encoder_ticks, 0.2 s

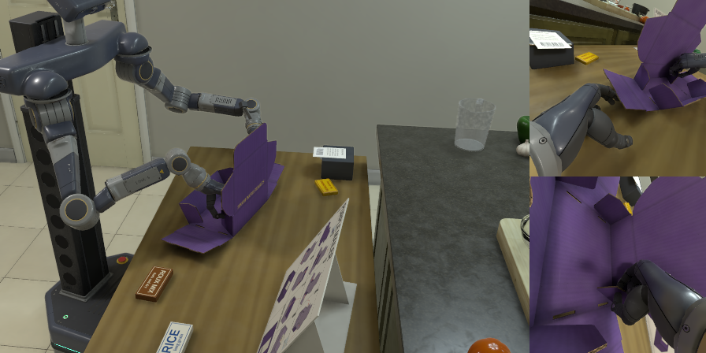R joints 34 46 -70 93 30 -65 -14, 565 -90 40, 30 -23 -92, 63 77 1, 0, tips 17 37 106, 19 51 108, 6 46 62, -10 43 56, -22 42 51. L joints 79 49 -79 72 109 -69 -17, 477 278 34, -17 -78 -60, -98 21 0, 76, tips 15 -1 124, 23 -92 125, 6 -92 125, -10 -40 66, -22 -39 60. Torso joints 492. Base. Camera 1214 -1364 1008, -33 80 -50, 92 38 0
2440,2571,1251,3104,2393,1303,1892,0,17,37,106,19,51,108,6,46,62,-10,43,56,-22,42,51,2949,2610,1146,2865,3291,1258,1851,76,15,-1,124,23,-92,125,6,-92,125,-10,-40,66,-22,-39,60,492,0,0,2048

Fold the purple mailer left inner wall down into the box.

2440,2568,1249,3096,2395,1306,1889,0,21,58,93,24,31,90,6,45,63,-10,44,56,-21,41,52,2935,2627,1152,2897,3300,1243,1867,75,15,-2,124,23,-93,126,6,-92,125,-10,-40,66,-21,-39,60,492,0,0,2048
